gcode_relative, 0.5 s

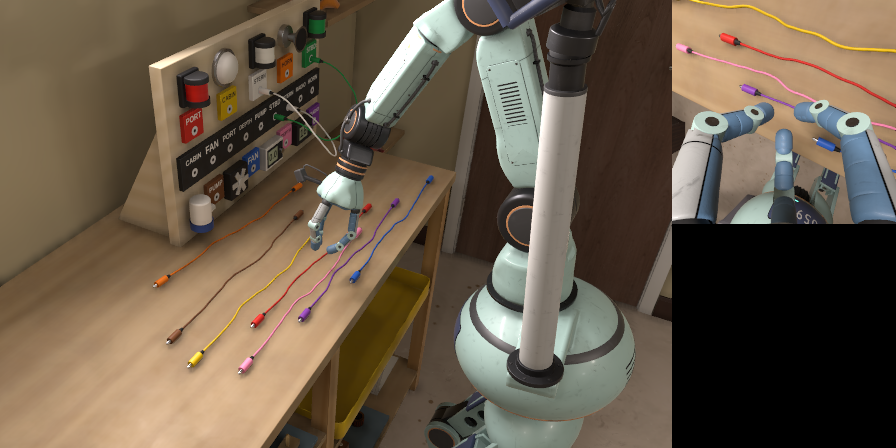R 363 77 109, 14 41 -90, -24 -87 -43, 23, tips 0 -19 146, 17 10 147, -17 10 147. Base. Camera -103 1043 877, 34 -76 -56, -90 -44 4

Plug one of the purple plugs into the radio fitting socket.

G91 G1 X-13.9 Y76.0 Z-52.1 A-5.5 B3.2 C13.8 S23.3
